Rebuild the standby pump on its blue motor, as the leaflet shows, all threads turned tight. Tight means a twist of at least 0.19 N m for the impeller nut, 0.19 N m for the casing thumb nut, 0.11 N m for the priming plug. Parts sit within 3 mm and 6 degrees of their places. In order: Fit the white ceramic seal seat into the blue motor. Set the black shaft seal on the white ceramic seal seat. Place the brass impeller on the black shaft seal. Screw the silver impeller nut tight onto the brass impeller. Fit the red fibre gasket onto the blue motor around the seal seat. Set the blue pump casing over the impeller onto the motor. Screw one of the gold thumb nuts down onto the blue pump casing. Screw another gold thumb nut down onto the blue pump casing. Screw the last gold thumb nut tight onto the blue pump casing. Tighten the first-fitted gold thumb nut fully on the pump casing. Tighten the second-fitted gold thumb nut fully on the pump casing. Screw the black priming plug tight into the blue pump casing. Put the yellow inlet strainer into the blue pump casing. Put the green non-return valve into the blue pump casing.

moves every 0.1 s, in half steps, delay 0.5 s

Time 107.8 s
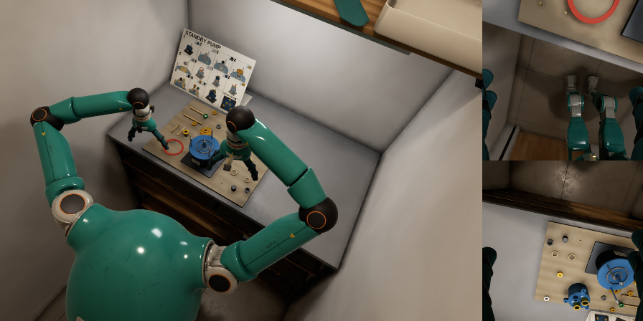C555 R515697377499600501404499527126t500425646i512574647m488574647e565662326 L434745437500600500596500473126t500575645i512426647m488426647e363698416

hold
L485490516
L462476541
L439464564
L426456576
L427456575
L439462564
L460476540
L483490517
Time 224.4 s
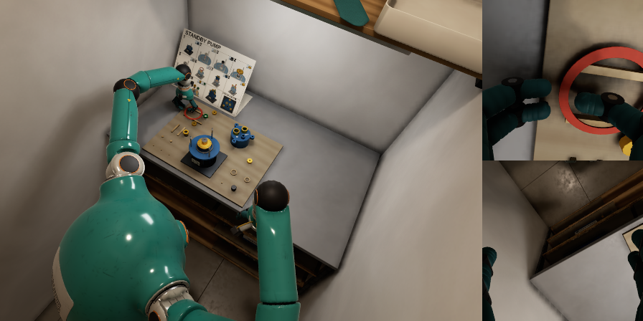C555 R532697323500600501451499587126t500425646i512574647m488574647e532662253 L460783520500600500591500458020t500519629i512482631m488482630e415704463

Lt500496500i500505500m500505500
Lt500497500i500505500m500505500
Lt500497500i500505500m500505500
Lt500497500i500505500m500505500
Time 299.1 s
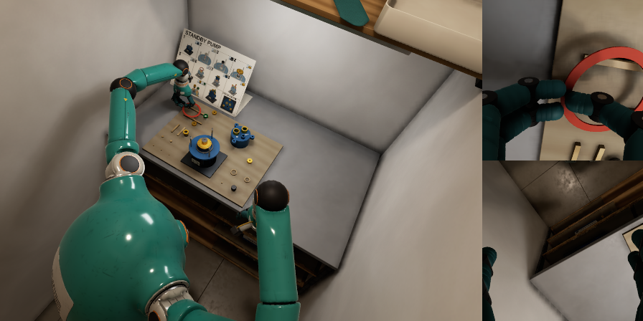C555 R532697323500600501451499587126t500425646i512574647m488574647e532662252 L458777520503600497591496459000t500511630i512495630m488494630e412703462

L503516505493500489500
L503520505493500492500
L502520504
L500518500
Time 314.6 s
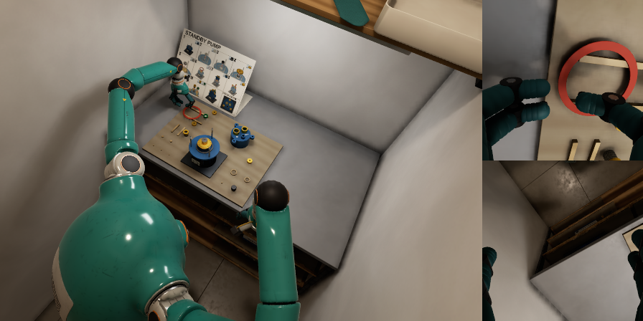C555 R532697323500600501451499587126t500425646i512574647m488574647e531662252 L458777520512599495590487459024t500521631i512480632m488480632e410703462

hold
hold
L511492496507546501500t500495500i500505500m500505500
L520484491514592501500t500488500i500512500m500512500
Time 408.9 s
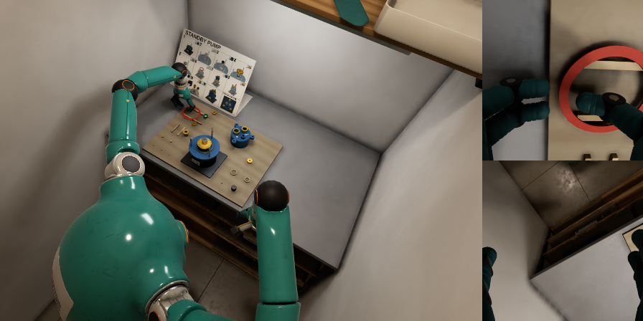C555 R532697323500600501451499587126t500425646i512574647m488574647e532662253 L458782520504600497586495449022t500520630i512481631m488481631e413705463

hold
hold
Lt500502502i500498502m500498502
Lt500513511i500486511m500486511
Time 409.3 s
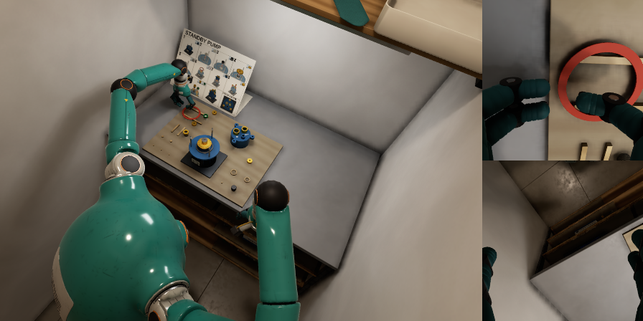C555 R532697323500600501451499587126t500425646i512574647m488574647e532662253 L458777520504600497586495449022t500520630i512481631m488481631e412704463

Lt500530517i500466517m500466517
Lt500547514i500457514m500457514
Li500463506m500463506
Lt500523500
Lt500511497i500487498m500487498
Lt500506498
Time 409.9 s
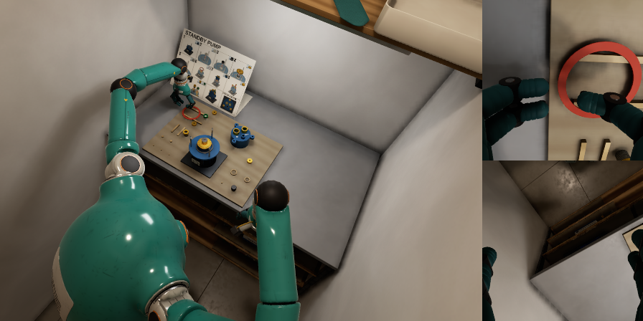C555 R532697323500600501451499587126t500425646i512574647m488574647e532662253 L458777521504600497586495449036t500527636i512474638m488474638e412704463

hold
L501498498500506500500t500496500i500503500m500504500
L509492495503544500500t500488500i500512500m500512500
L518484491506584499500t500488500
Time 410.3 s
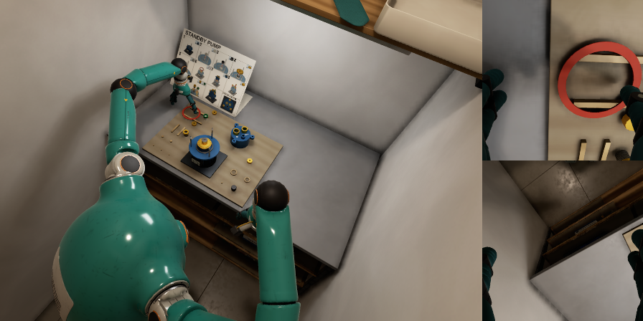C555 R532697323500600501451499587126t500425646i512574647m488574647e532662253 L458777521504600497586495449119t500569648i512433648m488433648e412704463

L521482486507602501500t500493500i500503500m500503500
L521482486507606501500t500499500i500499500m500500501
L523482488506606502500t500503499i500502499m500502499
L523482488504606501500t500500499m500503499
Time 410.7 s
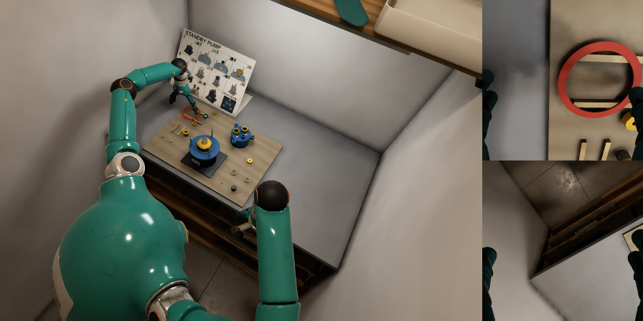C555 R532697323500600501451499587126t500425646i512574647m488574647e532662253 L458776520504600497583495445125t500572646i512429647m488430647e412703462

L523482488504604501500t500497499e508488499
L520482488503598503500t500496500i500501500e508490499
L513488493502562501500t500493501i500504501m500504501
L503498497502524501500t500500501i500502500m500502500
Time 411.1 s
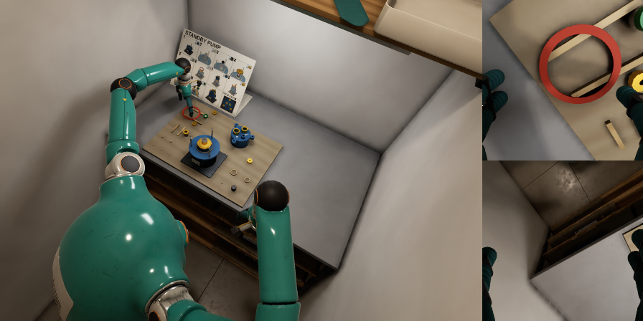C555 R532697323500600501451499587126t500425646i512574647m488574647e532662253 L463772518502600499523499403110t500563646i512436647m488436648e413703462

L500500500t500498501i500504501m500505501
Lt500502500i500499500m500499500
Lt500501499i500498500
Lt500504500i500495500m500496500
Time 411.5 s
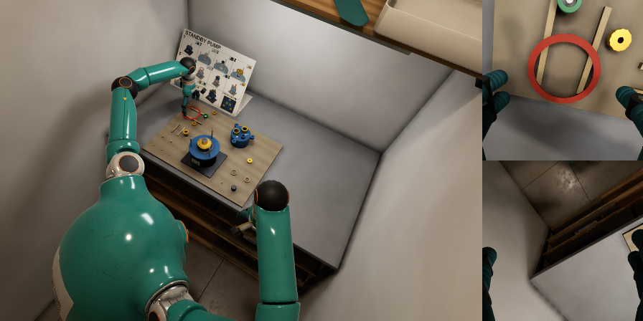C555 R532697323500600501451499587126t500425646i512574647m488574647e532662253 L468769515501600500453501412104t500561645i512440646m488439646e414702462

Lt500508500i500492500m500492500
Lt500511500i500489500m500488500
Lt500511500i500489500m500492501
Lm500496500
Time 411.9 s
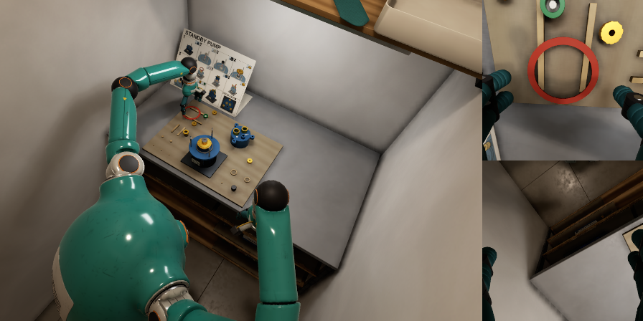C555 R532697323500600501451499587126t500425646i512574647m488574647e532662253 L468769515501600501449501414100t500559646i512442647m488442647e414701462

Lt500503500i500496500m500496500
Lt500502500m500496499
hold
L500500500500496500500t500496500i500504500m500504500
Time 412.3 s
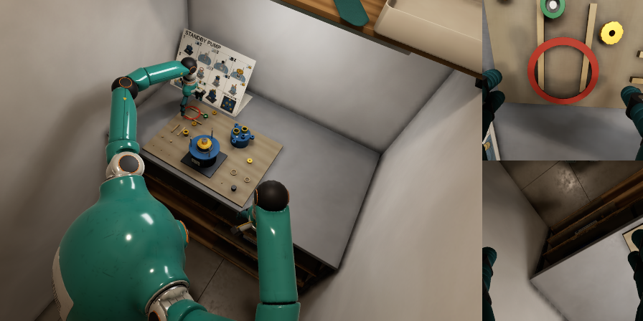C555 R532697323500600501451499587126t500425646i512574647m488574647e532662253 L468769515501600501449501414124t500571646i512430647m488430647e414701462

L496502502500480500500t500488500i500512500m500512500
L491502505498464499500
L489502507498454499500t500491499i500510499m500510499
L489502507499452502500t500493499i500510499m500510499
L491504505499454502500t500494500i500511500m500511500
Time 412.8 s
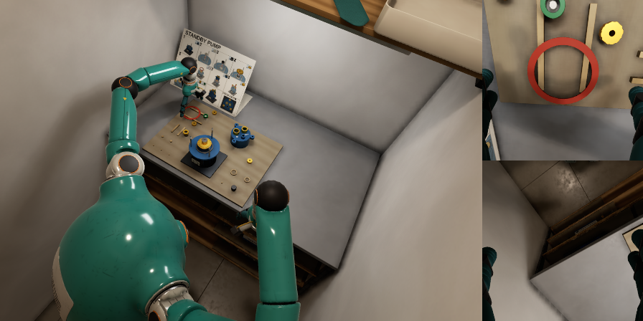C555 R532697323500600501451499587126t500425646i512574647m488574647e532662253 L468769515501600501449501414126t500575646i512426647m488426647e414701462

L491504505500454500500t500494500i500512500m500512500
L489504507500454500500t500493500i500512499m500512498
L491502505500454500500t500492500i500512495m500512494
L491502505498454499500t500492500i500512489m500513488
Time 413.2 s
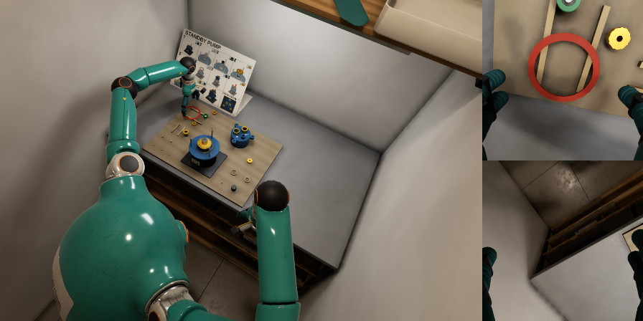C555 R532697323500600501451499587126t500425646i512574647m488574647e532662253 L466769516501600501474501403105t500562646i512440647m488440647e413702462

L491502505498454499500t500492499i500513485m500513486
L491504505500454500500t500491496i500511489m500511490
L491504508499454502500t500491492i500510494m500510495
L489504507499454502500t500490488i500510498m500509498
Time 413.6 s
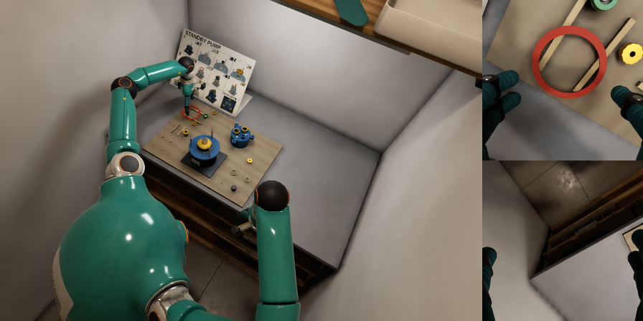C555 R532697323500600501451499587126t500425646i512574647m488574647e532662253 L464770517500600501509501400083t500554646i512454646m488455646e413702462

L491504505500454500500t500488487i500511499m500506499
L491502505500454500500t500490491i500505500m500505500
L491502505500452500500t500492496i500505500m500505500
L491504505500454500500t500494499i500502500
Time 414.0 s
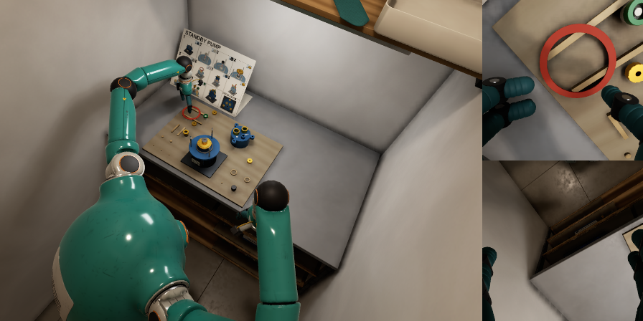C555 R532697323500600501451499587126t500425646i512574647m488574647e532662253 L462770519500600500542500409056t500544644i512470632m488471631e413702462

L491502505500458500500t500495500
L495502503500472500500t500492500
Lt500494500
Lt500495500
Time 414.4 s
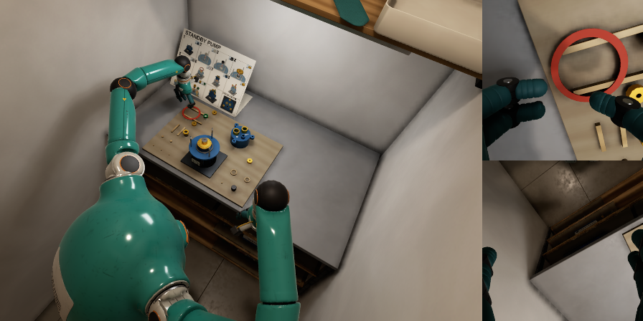C555 R532697323500600501451499587126t500425646i512574647m488574647e532662253 L460771520500600500571500429034t500530630i512480631m488478631e412702462

L500500500t500500499i500502499m500502499
L500504500t500501500i500501500m500500501
L500522500t500499499i500502499m500502499
L500540500t500498500i500499500m500500501
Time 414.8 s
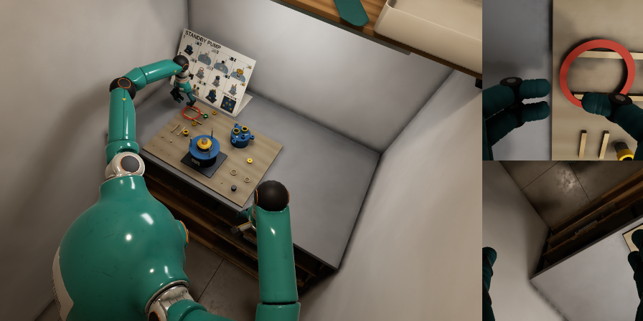C555 R532697323500600501451499587126t500425646i512574647m488574647e532662253 L458772521500600500586500450024t500523630i512482631m488482630e412702462

L500544500
L499540502i500499501
L499532502500500500500
L500524500e509502502
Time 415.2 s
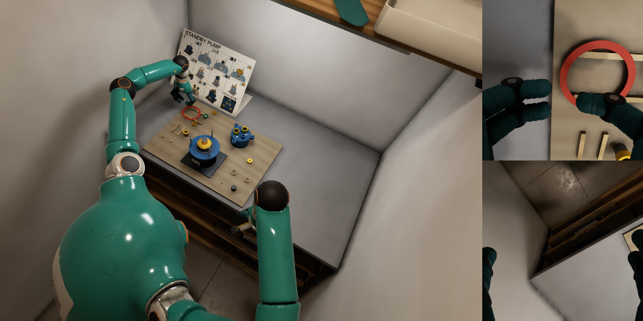C555 R532697323500600501451499587126t500425646i512574647m488574647e532662253 L458772521500600501586500449021t500521629i512483630m488482630e412703462

L501512498
hold
hold
L499500502t500496501i500504500m500505500
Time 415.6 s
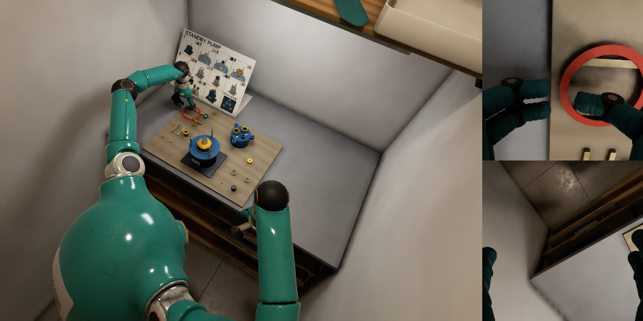C555 R532697323500600501451499587126t500425646i512574647m488574647e532662253 L458781521500600500586500449020t500519629i512482630m488482631e413706463

Li500505500
Lt500495500i500505499m500506499
Lt500496500i500505500m500506500
Lt500497500i500505500m500505500
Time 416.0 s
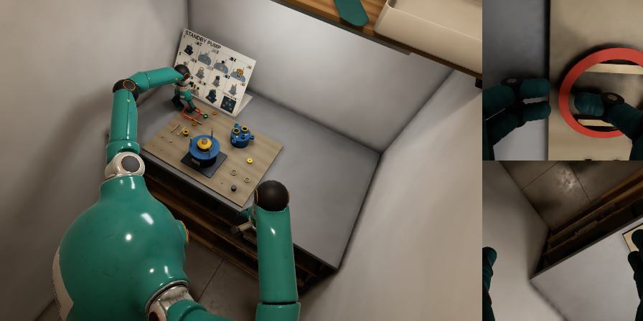C555 R532697323500600501451499587126t500425646i512574647m488574647e532662252 L458784521500600500586500449020t500519629i512482631m488482631e414705463

Lt500497500i500505500m500505500
Lt500496500i500505500m500506500
Lt500496500i500505500
Lt500500499i500501500m500501499
